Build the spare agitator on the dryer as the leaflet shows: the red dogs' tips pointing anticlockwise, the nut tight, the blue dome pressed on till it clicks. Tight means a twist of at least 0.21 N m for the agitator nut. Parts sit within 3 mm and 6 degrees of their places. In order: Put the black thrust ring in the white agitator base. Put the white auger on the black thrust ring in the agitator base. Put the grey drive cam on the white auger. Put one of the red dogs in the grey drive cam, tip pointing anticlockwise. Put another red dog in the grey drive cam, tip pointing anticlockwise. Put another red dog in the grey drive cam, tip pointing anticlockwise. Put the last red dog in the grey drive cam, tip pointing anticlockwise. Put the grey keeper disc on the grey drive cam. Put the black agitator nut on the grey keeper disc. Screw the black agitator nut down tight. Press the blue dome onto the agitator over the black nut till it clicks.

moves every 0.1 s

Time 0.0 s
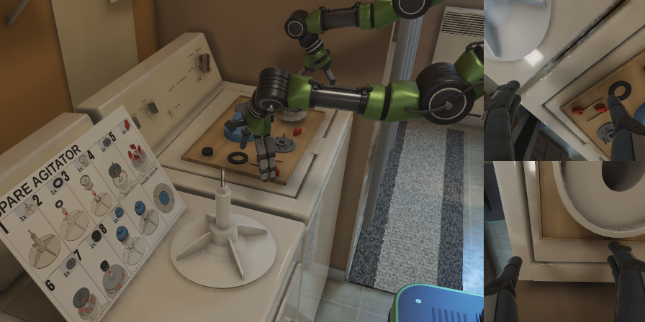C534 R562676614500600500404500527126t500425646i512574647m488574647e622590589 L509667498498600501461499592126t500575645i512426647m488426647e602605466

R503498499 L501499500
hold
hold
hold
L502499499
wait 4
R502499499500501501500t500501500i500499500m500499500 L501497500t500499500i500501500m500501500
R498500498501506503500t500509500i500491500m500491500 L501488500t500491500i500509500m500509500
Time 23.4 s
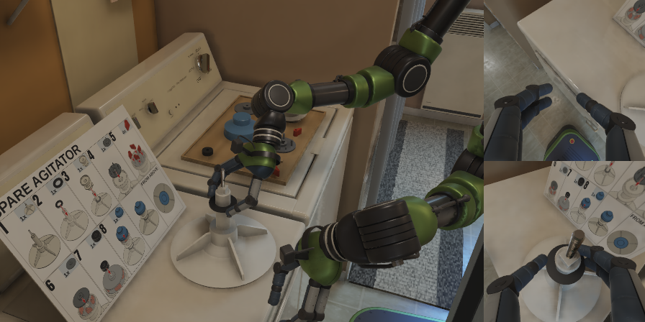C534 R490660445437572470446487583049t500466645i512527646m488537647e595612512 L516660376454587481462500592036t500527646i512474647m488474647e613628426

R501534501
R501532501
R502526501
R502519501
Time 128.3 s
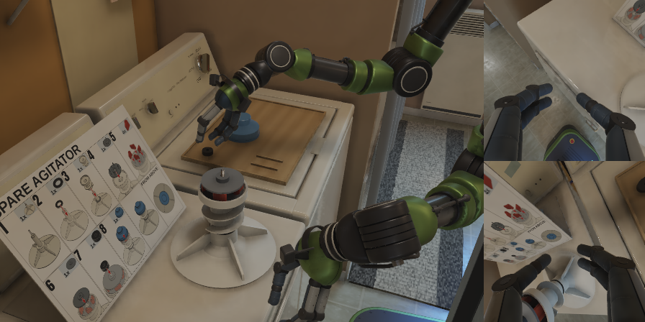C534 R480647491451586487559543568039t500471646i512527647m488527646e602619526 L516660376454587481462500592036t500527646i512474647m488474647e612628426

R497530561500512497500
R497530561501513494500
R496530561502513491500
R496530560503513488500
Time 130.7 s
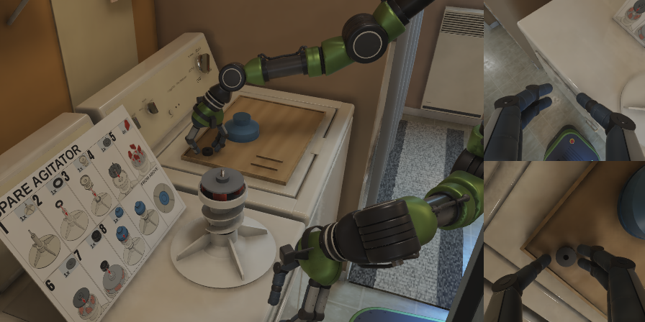C534 R475686541494599513591500542039t500471646i512527647m488527646e576601536 L516660376454587481462500592036t500527646i512474647m488474647e613628426

R502503501
hold
hold
hold
Rt500509500i500491500m500492500
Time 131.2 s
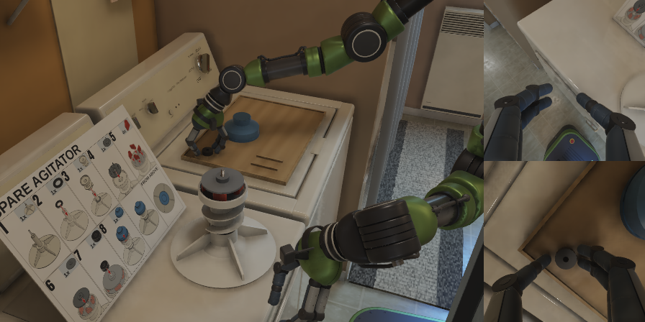C534 R475687541494599513591500542039t500471646i512527647m488527646e576601536 L516660376454587481462500592036t500527646i512474647m488474647e613628426

Rt500502500i500498500m500499500
Rt500506498i500496499m500496499
Rt500506500i500494500m500495500
Rt500505500i500495500m500496500
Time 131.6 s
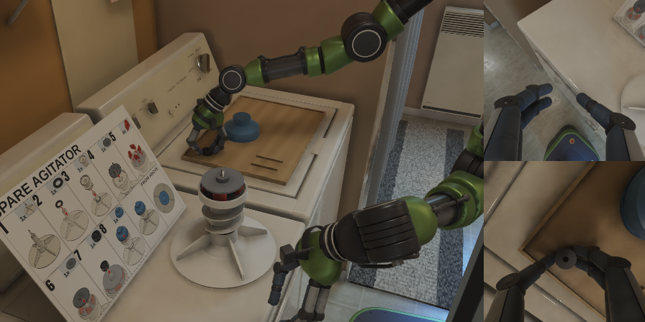C534 R475687541494599513591500542026t500479645i512521647m488522646e576601536 L516660376454587481462500592036t500527646i512474647m488474647e613628426

Rt500503501i500496501m500496501
Rt500501499i500499499m500499499
Rt500505498i500496498m500496499
Rt500509496i500493497m500494497
Rt500510497m500493498
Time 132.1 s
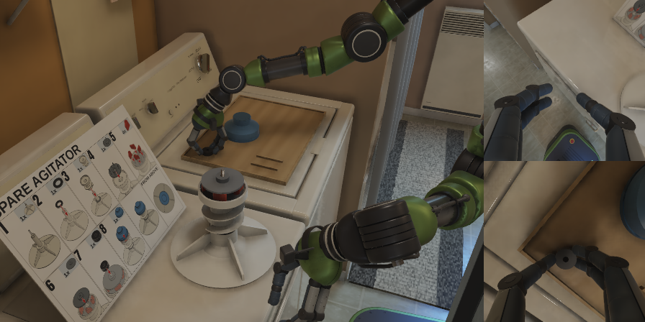C534 R476687541494599513591500542024t500480645i512520646m488521646e576601536 L516660376454587481462500592036t500527646i512474647m488474647e613628426

Ri500493498
hold
Rm500493498
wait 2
R501488500 L501489501t500499500i500501500m500501500
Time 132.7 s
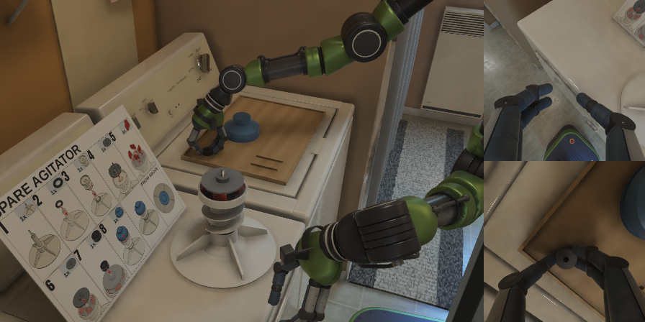C534 R476687541494599513591500542023t500480645i512520646m488521646e576601536 L516660376454587481462500592036t500527646i512474647m488474647e613628426

R501477498499499501500 L501480502499502500500
R504467489498493507500 L500479505494510500500
R509462478496486514500 L499487509489520499500
R515459464496477521500 L497498514483529498500
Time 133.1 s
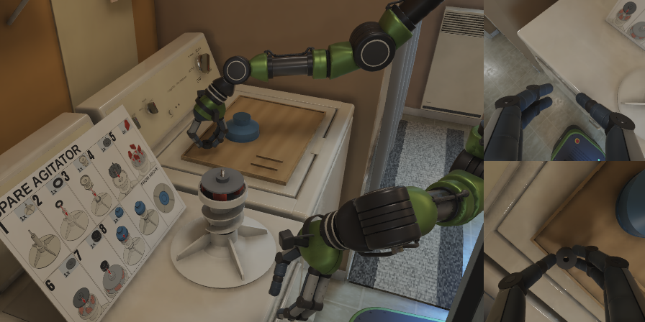C534 R476678537486599510588507548023t500480645i512520646m488521646e585608536 L515654377452586481471506596034t500526646i512475647m488475647e611628425

R517457453497470524500 L496507517478535497500
R517457444499466523500 L495512519476538497500
R515458441502465520500 L495514519475540497500
R513458439505465515500 L495515519474540496500
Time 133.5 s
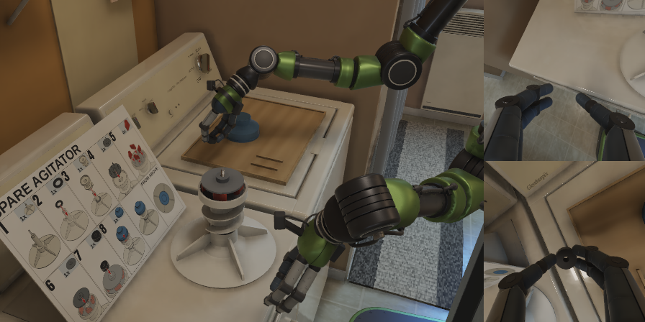C534 R481663519459591499559528576023t500480645i512520646m488521646e600618533 L514658383446582480515533593034t500526646i512475647m488475647e611628425

R512459438507466512500 L495515519474539495500
R512459437509466508500 L495514519473539494500
R513459437510466506500 L495513519473539494500
R512458437512466504500 L495511519474539493500
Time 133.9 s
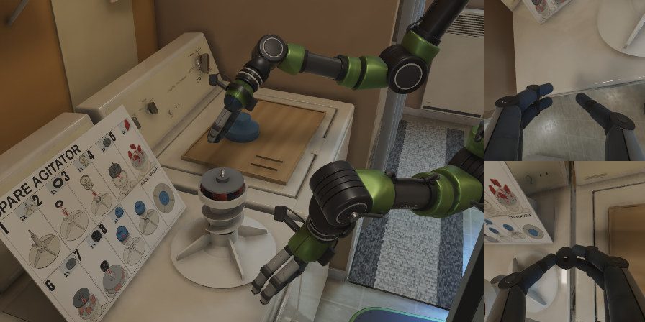C534 R484649497451587490521523595023t500480645i512520646m488521646e600618529 L511663390441578481555557561034t500526646i512475647m488475647e611628425

R511458437512466502500 L495510518474539492500
R510459437513467500500 L495509518475539491500
R510460436513467497500 L495508518476539490500
R509460435514466493500 L495506518476539489500
